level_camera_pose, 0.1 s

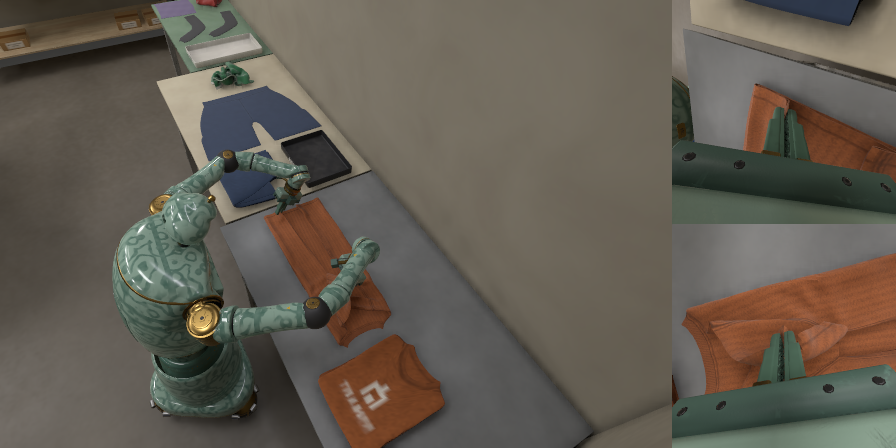R 65 1293 749, -38 92 -13, -48 -7 88, 4. L -195 1361 1152, -45 86 -23, 76 50 42, 3. Base. Camera 2193, 3 78 63, 100 -4 0
R516823437462592487452493588004 L451840538455586477576550542003 B500500500

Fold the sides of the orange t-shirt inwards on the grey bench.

R513817436467594491453492588006 L451840538455586477576550542000
